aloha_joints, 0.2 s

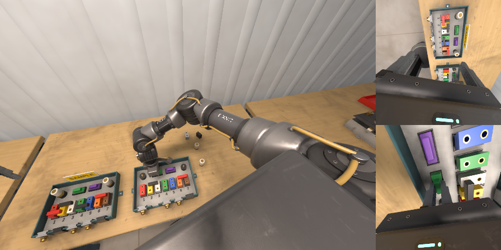R joints 75 0 -115 81 -63 -12 -82, 452 -22 43, 0 0 -100, -96 26 0, 13. L joints 132 52 -128 124 -74 19 -147, 430 371 373, 0 0 -100, 84 -54 0, 110. Torso joints 913. Base. Head -28 49. Camera 119 -37 756, 58 -31 -75, -48 -88 0
[2.308, 0.907, -2.229, 2.157, -1.296, 0.333, -2.563, 1.00, 1.303, -0.008, -2.005, 1.421, -1.105, -0.203, -1.434, 0.12, 0.913, 0.000, 0.000, 0.000, -0.497, 0.851]

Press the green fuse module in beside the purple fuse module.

[2.308, 0.908, -2.229, 2.158, -1.296, 0.332, -2.563, 1.00, 1.322, -0.003, -1.992, 1.451, -1.124, -0.199, -1.413, 0.00, 0.913, 0.000, 0.000, 0.000, -0.497, 0.851]
